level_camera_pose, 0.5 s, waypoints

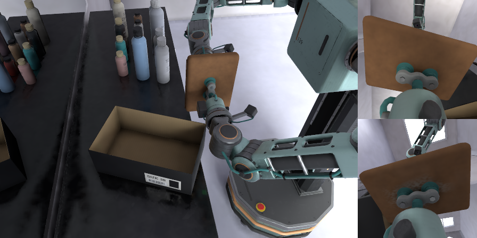R 95 522 627, 14 2 -99, -1 -100 -2, 0. L 87 524 596, -13 -1 99, -1 100 1, 0. Camera 1610, 0 74 67, 100 0 0
R524630407514502401499400498000 L522631399487499599499600501000

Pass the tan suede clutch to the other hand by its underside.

L521631400487499599499600501000
